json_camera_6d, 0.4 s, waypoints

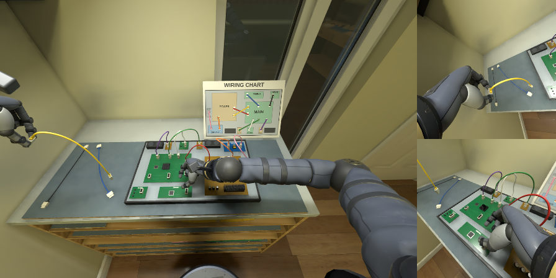R -97 154 587, -55 72 43, -36 -66 66, 17, tips 15 24 124, 16 69 125, 6 43 74, -10 40 66, -22 39 60. L -435 -2 378, -10 74 66, 35 65 -68, 4, tips 15 -33 124, 19 -59 126, 7 -45 63, -10 -42 56, -22 -41 51. Base. Camera 626, 0 -70 -71
{"right": {"position": [-0.097, 0.154, 0.587], "rotation": [-0.757, -0.203, -0.621, -0.360, -0.664, 0.655], "gripper": 0.017, "thumb": [0.015, 0.024, 0.124], "index": [0.016, 0.069, 0.125], "middle": [0.006, 0.043, 0.074], "ring": [-0.010, 0.040, 0.066], "little": [-0.022, 0.039, 0.060]}, "left": {"position": [-0.435, -0.002, 0.378], "rotation": [0.932, -0.160, 0.325, 0.347, 0.650, -0.676], "gripper": 0.004, "thumb": [0.015, -0.033, 0.124], "index": [0.019, -0.059, 0.126], "middle": [0.007, -0.045, 0.063], "ring": [-0.010, -0.042, 0.056], "little": [-0.022, -0.041, 0.051]}, "base": [0.000, 0.000, 0.000]}

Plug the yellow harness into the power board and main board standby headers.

{"right": {"position": [-0.097, 0.154, 0.588], "rotation": [-0.757, -0.203, -0.621, -0.360, -0.664, 0.655], "gripper": 0.017, "thumb": [0.016, 0.024, 0.124], "index": [0.015, 0.069, 0.125], "middle": [0.006, 0.044, 0.074], "ring": [-0.010, 0.040, 0.066], "little": [-0.021, 0.039, 0.060]}, "left": {"position": [-0.351, -0.020, 0.389], "rotation": [0.932, -0.269, 0.244, 0.364, 0.689, -0.626], "gripper": 0.000, "thumb": [0.018, -0.041, 0.122], "index": [0.017, -0.050, 0.123], "middle": [0.007, -0.045, 0.062], "ring": [-0.010, -0.043, 0.055], "little": [-0.021, -0.041, 0.051]}, "base": [0.000, 0.000, 0.000]}
